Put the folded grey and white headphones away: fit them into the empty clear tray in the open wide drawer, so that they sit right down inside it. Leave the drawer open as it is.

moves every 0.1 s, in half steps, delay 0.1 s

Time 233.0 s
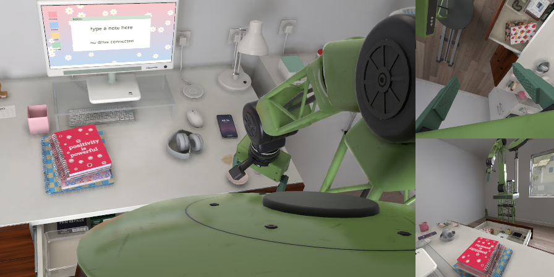C543 R556708428509599513417500556104e566561343

hold
R497504513503500503500
R495508535507500504500
R493516562513502506500
R490522585518504507500
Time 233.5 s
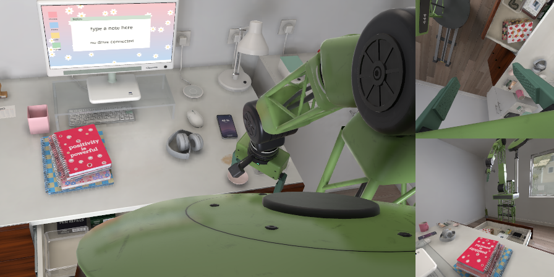C543 R555710435507598518417495556104e565561348

R489528602521504509500
R487530614524506512500
R489530618525508513500
R489530618525510513500
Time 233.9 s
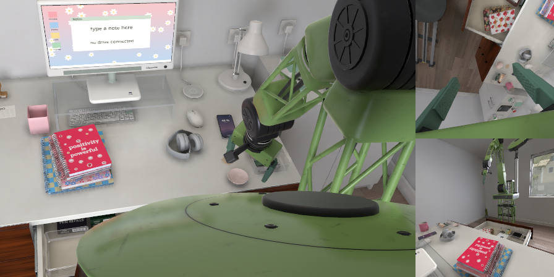C543 R552716458500594533421480558104e562563369

R487532616524510515500
R487532616524510517500
R490532616525512520500
R493532616522512521500
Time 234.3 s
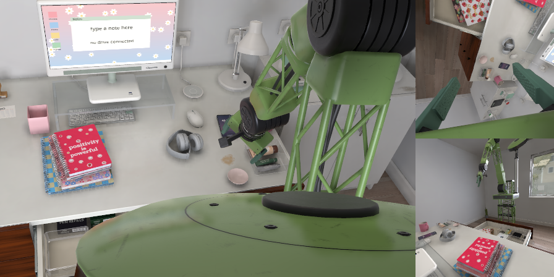C543 R549723482492587549430461559104e561568393

R490532616522512523500
R487534616521510528500
R484536611517508532500
R481536606512506536500
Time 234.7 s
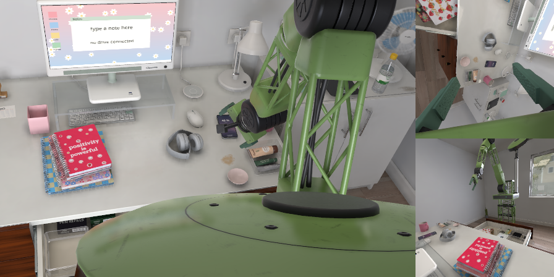C543 R546730506480577561444440557104e562578417

R477536597509504539500
R475536591505502541500
R476538583501500540500
R473538577497498539480
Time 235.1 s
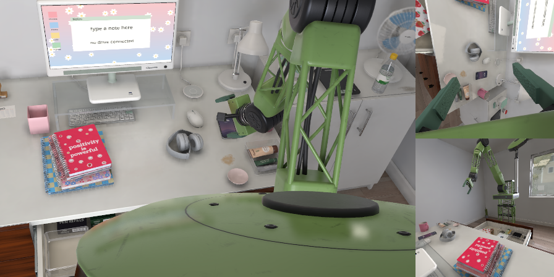C543 R541738526461567564464425556104e566590439

R473540571494496539500
R474540567490496538500
R476542561485494537500
R476544558481492536500
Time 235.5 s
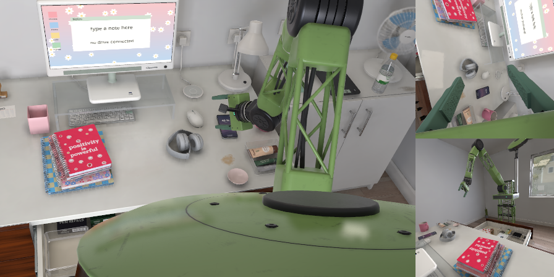C543 R535747540442558557483423561084e570604457

R477550556479490532500
R477554553476488529500
R481556549473488524500
R483560549468488520500
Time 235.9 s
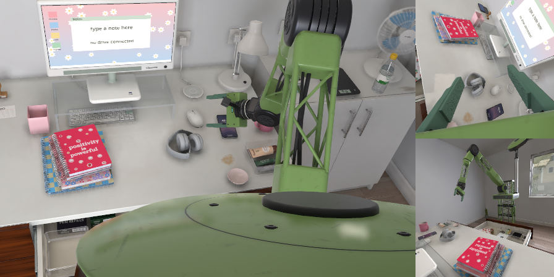C543 R531758551426553542493433574084e574621473

R485562547466488516500
R488566547466486510500
R490568544465486505500
R491572542465488502500
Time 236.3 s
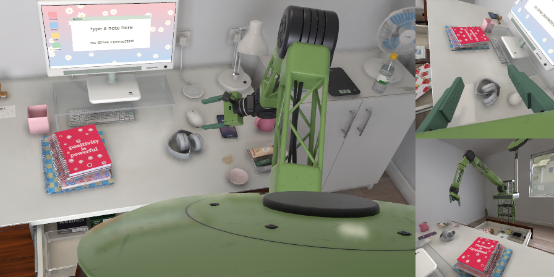C543 R528772561419555519490454588084e575639487

R494576542464490496500
R499580543464490491500
R500582544466492485500
R502588548467496481500
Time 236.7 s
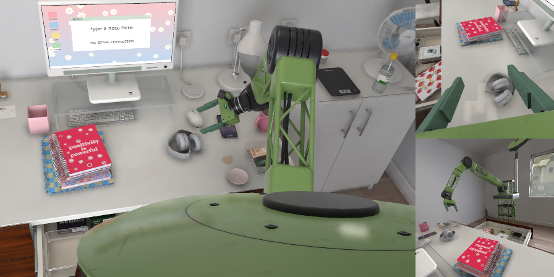C543 R527789570422563498480479596084e573659499

R501592552471498479500
R499596558477500478500
R496590559484502482500
R493578559495502488500
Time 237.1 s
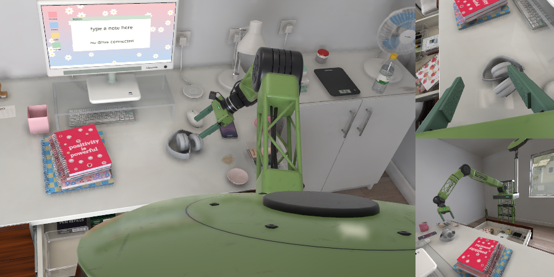C543 R527808582432572484478500598084e569683508

R491560549501502493500
R490542538
R492522522503500500500
R497510510
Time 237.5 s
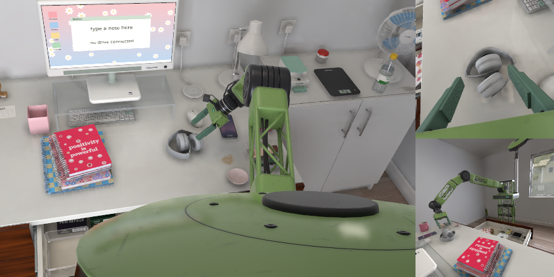C543 R525818590435574485478501598084e566696511

hold
hold
R498502499
R488514498
R477528497502502501500
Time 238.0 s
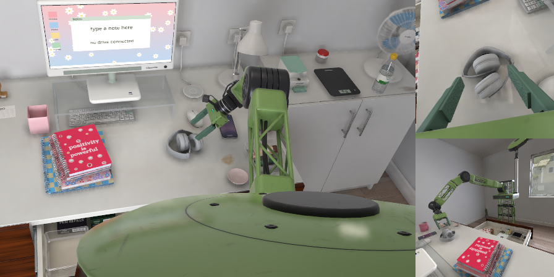C543 R525819590435574485478500598084e566697512

R468540495
R468542495
R468540495
R471534494
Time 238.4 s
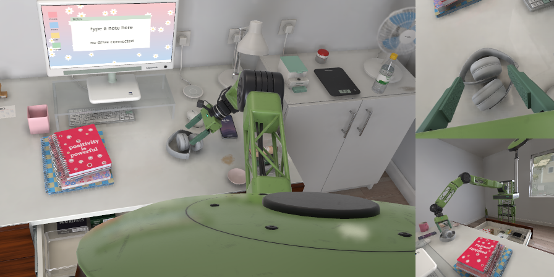C543 R518827589434574486479500598084e562703513

R475526495
R480524496
R483522496
R485516496
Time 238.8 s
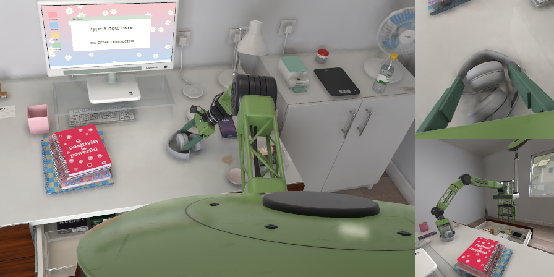C543 R513833588434574486479500598084e558707513

R491508498
R497502500
hold
hold
R500500500500500500476
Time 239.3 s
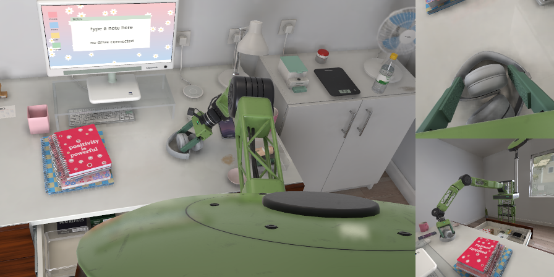C543 R512834588434574486479500598084e558708513

hold
hold
hold
hold
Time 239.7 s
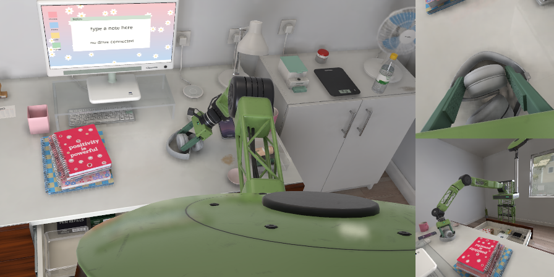C543 R512834588434574486479500598074e558708513

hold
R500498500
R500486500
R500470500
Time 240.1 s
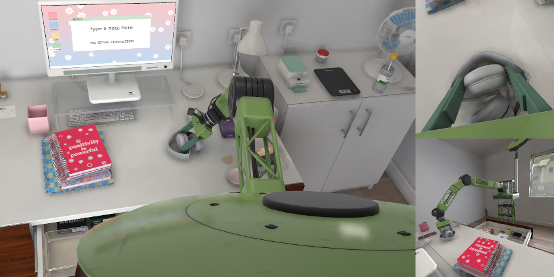C543 R512834588434574486479500598073e558707513

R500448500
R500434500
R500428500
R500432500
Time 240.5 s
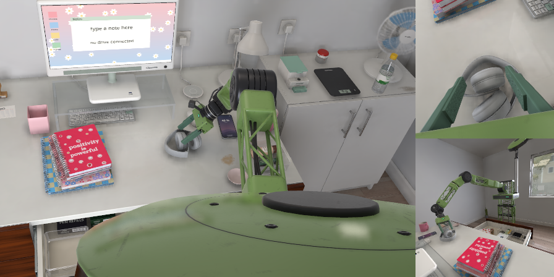C543 R512821588434574486479499598075e558696511

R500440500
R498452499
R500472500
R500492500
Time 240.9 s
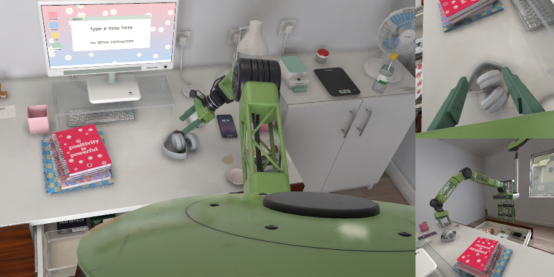C543 R512811588434574486479499598060e558688509

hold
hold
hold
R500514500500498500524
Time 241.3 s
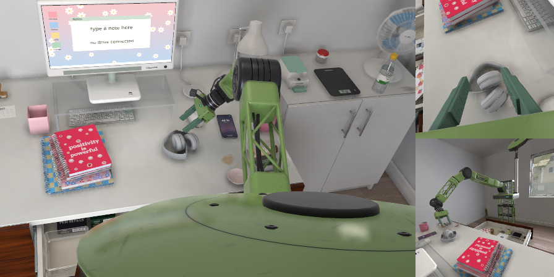C543 R512811588434574486479500598060e558688509

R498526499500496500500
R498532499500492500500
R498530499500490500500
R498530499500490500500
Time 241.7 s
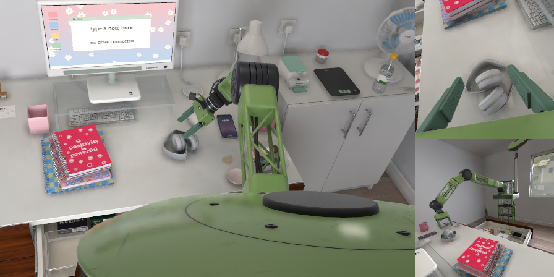C543 R511816588435574483474499597084e557694511

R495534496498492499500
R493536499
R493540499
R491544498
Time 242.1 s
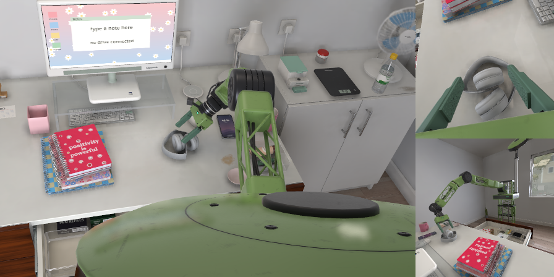C543 R510824587436574480470500596084e556702512

R491538498
R491532498
R493532496
R493526496
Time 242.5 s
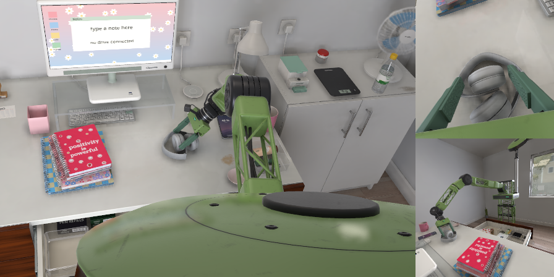C543 R508832587436574480471500596084e555708513

R494520498
hold
R500506500
hold
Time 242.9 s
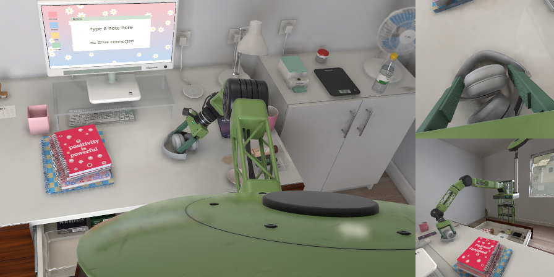C543 R508835586436574480471500596084e554710513

hold
R500500500500500500476
hold
hold
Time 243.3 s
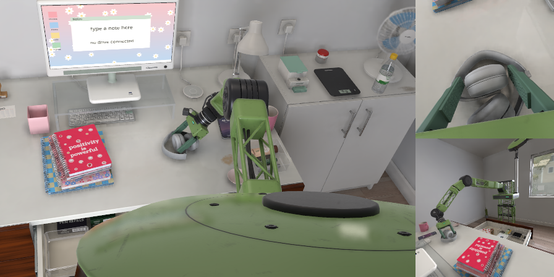C543 R508835586436574480471500596076e554710513

hold
hold
hold
R500498500
R500486500
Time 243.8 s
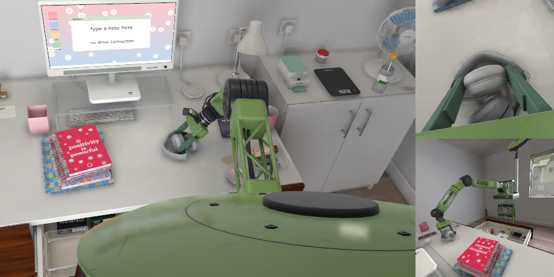C543 R508835586436574480471500596073e554710513

R500470500
R500448500
R502434501
R502426501
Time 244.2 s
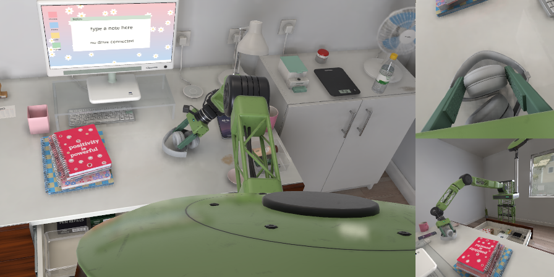C543 R507827586436574480471500596073e554702512

R500428500
R500438500
R500448500
R500472500
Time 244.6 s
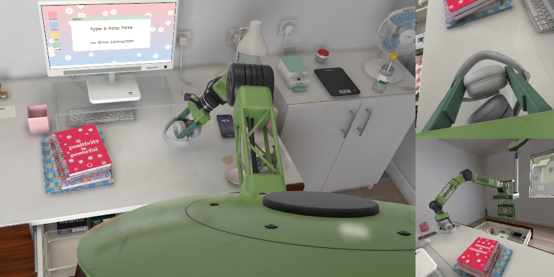C543 R508813586436574480471500596073e554692510

R500490500
hold
hold
B500500501
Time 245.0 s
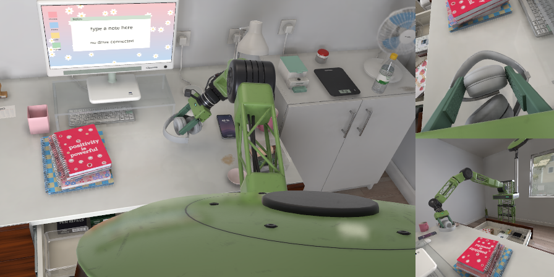C543 R508811586436574480471500596073e554691510

B500500509
B500500525
B500500542
B500500556
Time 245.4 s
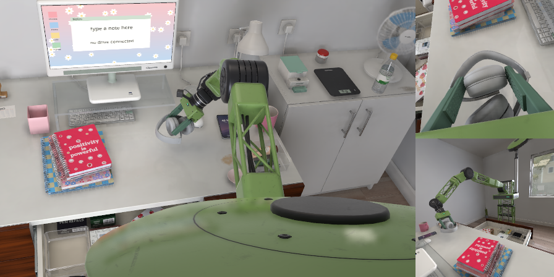C543 R491811582437574476464500593073e543691508

B500500565
B500500568
B500500564
B500500556
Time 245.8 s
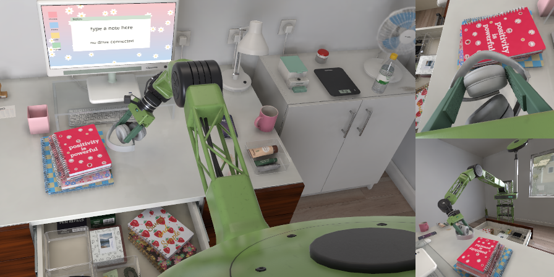C543 R443811562444574464447500585073e508691499

B500500543
B500500527
hold
hold
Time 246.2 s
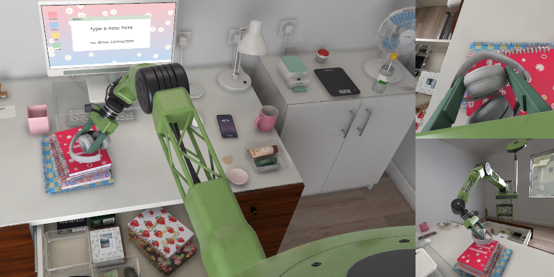C543 R423811549447575460440500580073e493691493

hold
hold
hold
hold
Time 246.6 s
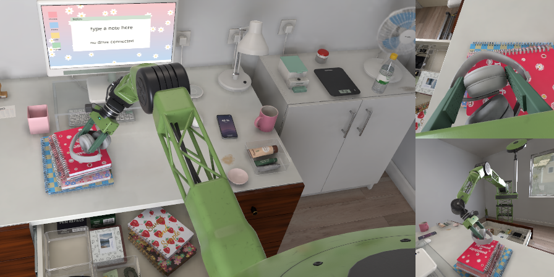C543 R424811550447574460440500580073e494691493

hold
R500498482
R498498462500502500500
R494498438500508500500
R494500422500514500500
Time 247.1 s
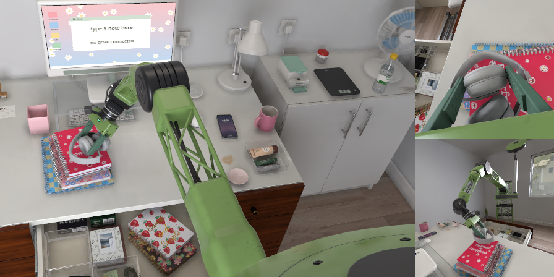C543 R423811544446574461441500581073e492684491

R493498411500522500500
R491496407498530499500
R491498407498534499500
R491498410498536499500
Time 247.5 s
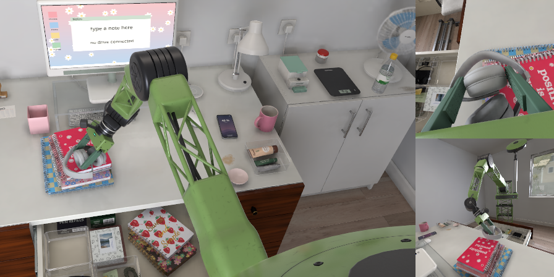C543 R421811526439574471457500590073e489668483

R491498413500534500500
R493498417500534500500
R495498418498534499500
R495498421498532499500
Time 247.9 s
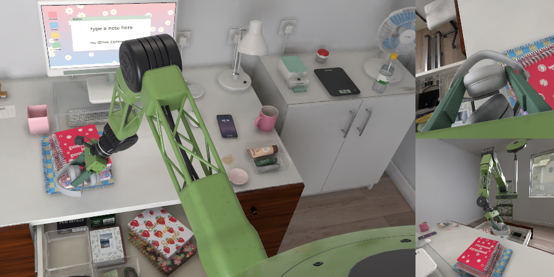C543 R420811507434574488482500598073e484657474

R494500422497530500500
R493500424499530502500
R494502422500532500500
R495510424498532499500
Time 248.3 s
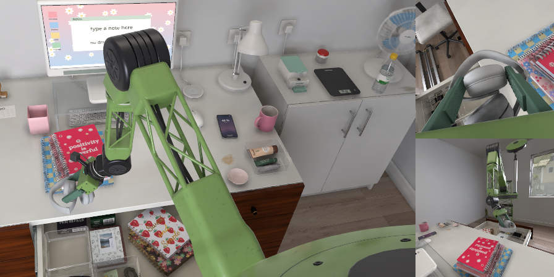C543 R419811491433574503505501600073e475651465

R496522427498530499500
R497544431500528500500
R498566436500524500500
R498582455500514500500
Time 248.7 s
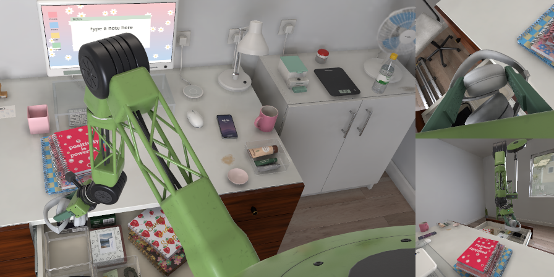C543 R418818475435574517527501596073e461657459

R498586475500506500500
R499582489
R498574496
R500558500
